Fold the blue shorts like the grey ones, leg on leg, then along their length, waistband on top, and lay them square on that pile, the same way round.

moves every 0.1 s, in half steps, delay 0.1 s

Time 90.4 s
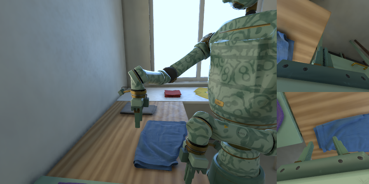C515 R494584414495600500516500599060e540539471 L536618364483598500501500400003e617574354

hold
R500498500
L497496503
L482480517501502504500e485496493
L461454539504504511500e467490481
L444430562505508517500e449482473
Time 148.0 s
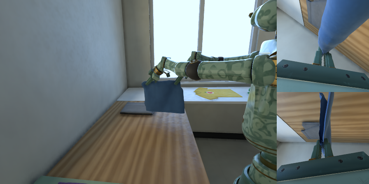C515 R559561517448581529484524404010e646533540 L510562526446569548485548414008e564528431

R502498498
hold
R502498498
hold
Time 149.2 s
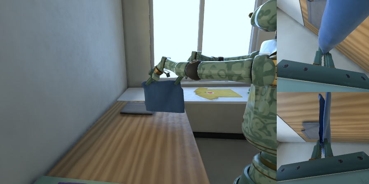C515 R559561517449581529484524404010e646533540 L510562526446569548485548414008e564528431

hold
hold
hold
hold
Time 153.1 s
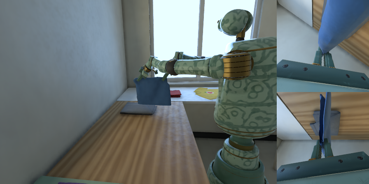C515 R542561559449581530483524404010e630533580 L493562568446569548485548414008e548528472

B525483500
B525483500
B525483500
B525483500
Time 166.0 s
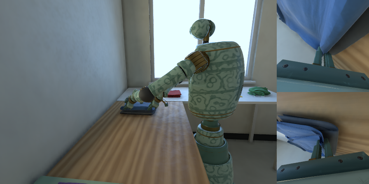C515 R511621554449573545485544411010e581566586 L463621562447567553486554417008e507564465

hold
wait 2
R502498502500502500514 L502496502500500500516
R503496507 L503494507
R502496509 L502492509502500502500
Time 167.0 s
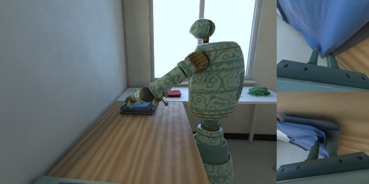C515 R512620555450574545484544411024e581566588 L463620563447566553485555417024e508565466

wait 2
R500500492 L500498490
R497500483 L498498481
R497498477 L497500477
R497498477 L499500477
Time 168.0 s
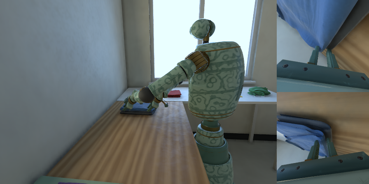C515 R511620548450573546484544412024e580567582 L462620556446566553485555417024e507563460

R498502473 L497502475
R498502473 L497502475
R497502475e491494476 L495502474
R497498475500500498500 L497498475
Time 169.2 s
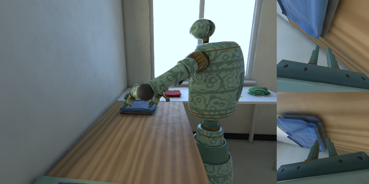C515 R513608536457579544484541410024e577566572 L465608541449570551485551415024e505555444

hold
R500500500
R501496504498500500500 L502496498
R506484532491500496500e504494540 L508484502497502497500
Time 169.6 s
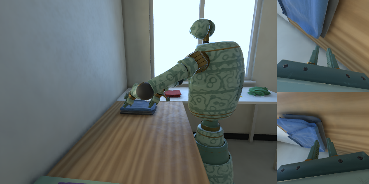C515 R513607536457579543484541410024e577566573 L466607541449570550485550415024e504553444

R510472561483502494500e511494572 L512472502493502494500
R511466576479504493500e517494583 L515466505493504494500
R512464578479504492500 L515466505493504494500
R511464576481504492500 L514466503493502494500
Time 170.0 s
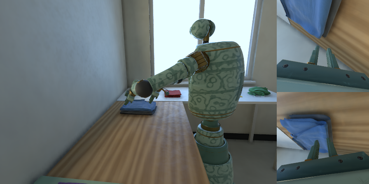C515 R515602548461586534484530406024e579565585 L468602542452574548485547413024e503551444

R511464576481504492500 L513466505493502494500
R512464576481502492500 L515466505493504494500
R512466578479502492500 L515464505491504494500
R510474580481502494500 L514466503491502494500
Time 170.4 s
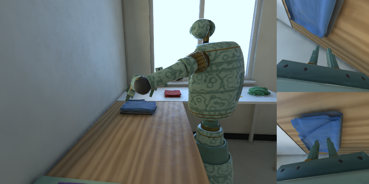C515 R518593567468593520484515402024e587562604 L471594543457579545484542411024e501545446

R509484584481502494500 L514466503493502494500
R508488586481500494500 L516466503493502494500
R508488586480500496500 L516464503493504494500
R508488586480500496500 L515466505493504494500
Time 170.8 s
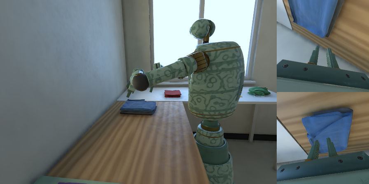C515 R520590583471595507484503401024e594561612 L474588543461582541485538409024e499542448

R506490585482500496500 L513466505493502494500
R506488585482500496500e531494527 L514466503493502494500
R508488586480500496500e526494522 L514466503493502494500
R508488586480500496500 L514466503493502494500
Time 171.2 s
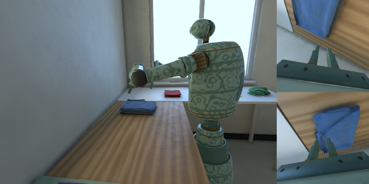C515 R521588601474596493484489402024e602559620 L477580544465586538484534407024e498538451

R508490579482500496500 L514466503493502494500
R504492548490500498500 L510478502495502497500
R503496515
hold
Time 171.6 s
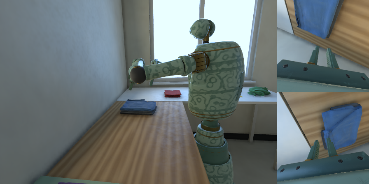C515 R523586615476596483484479404024e605557624 L479575545468588534484530406024e497534454

R500500498500502500500
R500500500
hold
R498502498502500500493
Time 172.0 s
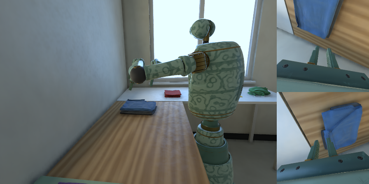C515 R523586615476596483483479404024e605557624 L479575545468588534484531406024e497534454

R482514488507500508500
R466530478512502513491
R457538472515502515500
R457540470515502517491
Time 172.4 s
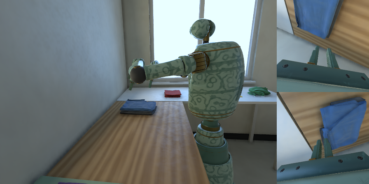C515 R518591612471595489483483403009e604560621 L479575545468588534484531406024e497534454

R457538470515502517500
R457538472515502517500
R456538474515502517500
R457540472514502519500
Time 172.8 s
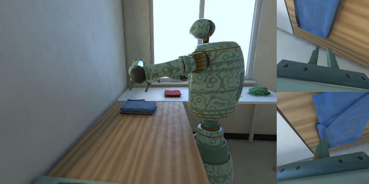C515 R507600605458591500484493402000e601568613 L479575545468588534484531406024e497534454

R457538472514502519500
R459538473515502517500
R461540482511502517500
R465544491505502515500
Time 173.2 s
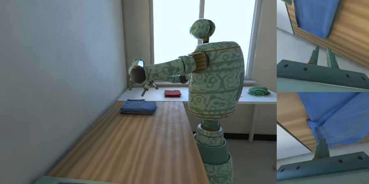C515 R499608600448585509483500401000e599571608 L479575545468588534484531406024e497534454

R468544497503500515500
R471542500503500515500
R484530509
R497514522
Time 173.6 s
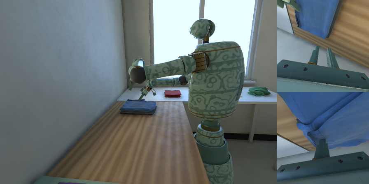C515 R492617600440579511483500401000e598574603 L479575545468588534484531406024e497534454

R506508530
R506506528
R505506524
R504502521
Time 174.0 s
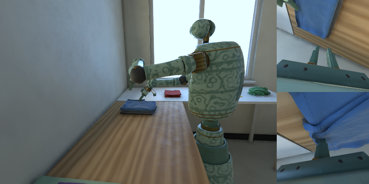C515 R493619606440579511483500401000e598574604 L479575545468588534484531406024e497534454

R505502517
R505500515
R502500509
hold
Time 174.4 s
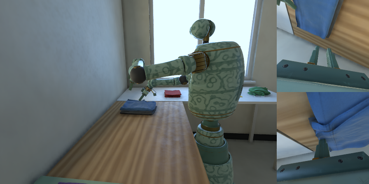C515 R493619610440579511483501401000e599573606 L479575545468588534484531406024e497534454

R500500500
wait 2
R502504500
R502508500
R502510498
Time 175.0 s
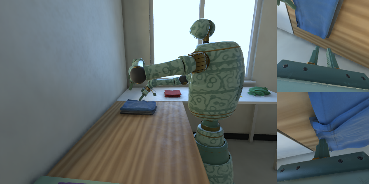C515 R493620610440579511483500401000e599573606 L479575545468588534484531406024e497534454

R500510498
R500512500
R500512500
R502510500
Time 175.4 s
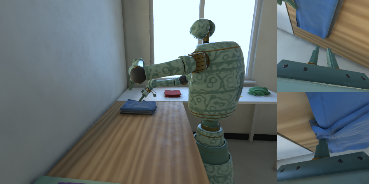C515 R493622610440579511483500401000e599574605 L479575545468588534484531406024e497534454

hold
hold
hold
R502486502
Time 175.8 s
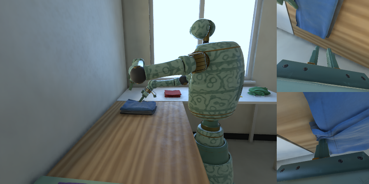C515 R493623610439579511483500401000e599574605 L479575545468588534484531406024e497534454

R502472502498502500500
R500464502
R496466499500500502500
R474472488501504506500
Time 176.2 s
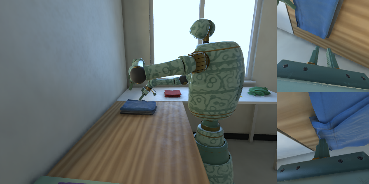C515 R493617610439579511482499402000e600573606 L479575545468588534484531406024e497534454

R452482477502508509500
R439486469502510511500
R439488469504510511500
R443496480503510513500
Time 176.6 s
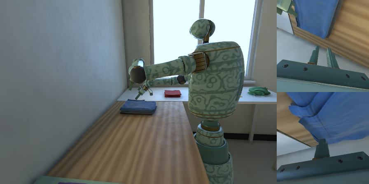C515 R483614605435575515477499403000e593571601 L479575545468588534484531406024e497534454

R445506490503510513500
R446512497504510511500
R451510500504508511500
R473510511
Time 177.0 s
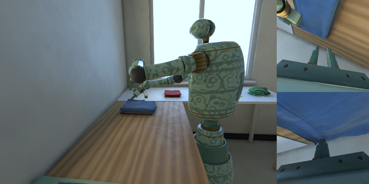C515 R470616603430568522470499405000e580564588 L479575545468588534484531406024e497534454

R495510523502502502500
R506510532
R506510532
R506508528
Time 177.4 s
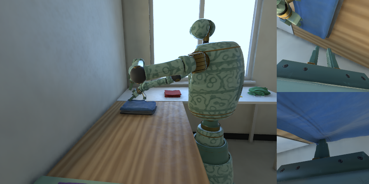C515 R469618609429567523469500405000e578562587 L479575545468588534484531406024e497534454

R506506522
R506504520
R505504517
R502502511
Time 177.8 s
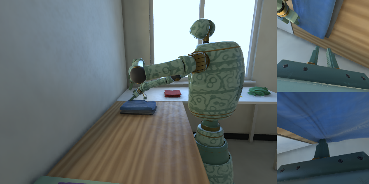C515 R471619614429567523469500405000e577560588 L479575545468588534484531406024e497534454

hold
hold
hold
R502500500
R502506500
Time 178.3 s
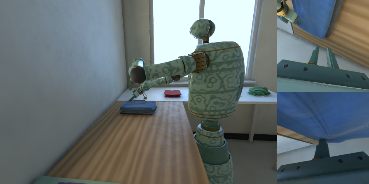C515 R471619614429567523469500405000e577560588 L479575545468588534484531406024e497534454

R502510500
R500510500
R502510500
R504510499
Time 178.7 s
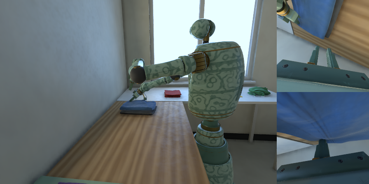C515 R471622614429567523469500405000e575558585 L479575545468588534484531406024e497534454

R504508501
R504504501502500500500
hold
R502502500500500500500
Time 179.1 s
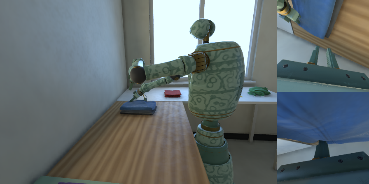C515 R471622614429566523469500405000e575558585 L479575545468588534484531406024e497534454

hold
hold
hold
hold
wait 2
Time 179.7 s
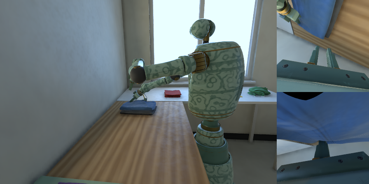C515 R471623614429567523469500405000e575558585 L479575545468588534484531406024e497534454

hold
R502486500e517512528
R504472501
R511468498
R513464497498498498511
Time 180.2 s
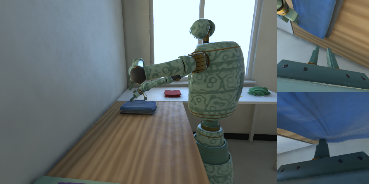C515 R472619614429567523469500405000e578561590 L479575545468588534484531406024e497534454

R530458492494496489500
R550452488492492480522
R560448486490488478500
R561450484489488475522
